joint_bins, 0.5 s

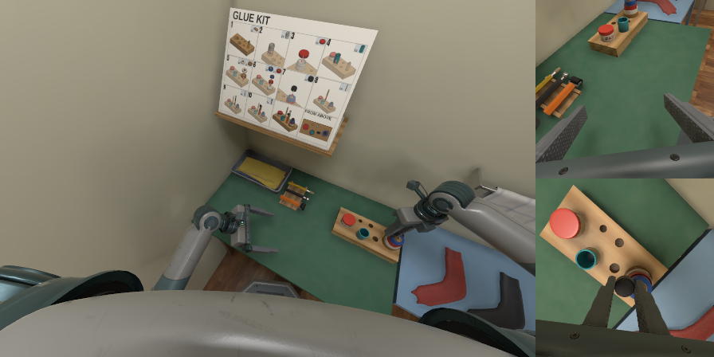R joints 8 67 -27 121 61 -87 31, 405 -438 130, 0 0 -100, 15 -99 0, 31. L joints -10 14 -17 128 50 -82 -49, 364 13 119, 15 -75 -65, -98 -19 0, 127. Torso joints 855. Base. Head 6 54. Camera 125 5 800, 58 6 -81, 10 -100 0

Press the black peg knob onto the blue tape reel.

116 137 134 120 133 143 127 0 128 128 128 128 128 128 128 253 128 128 128 128 128 128
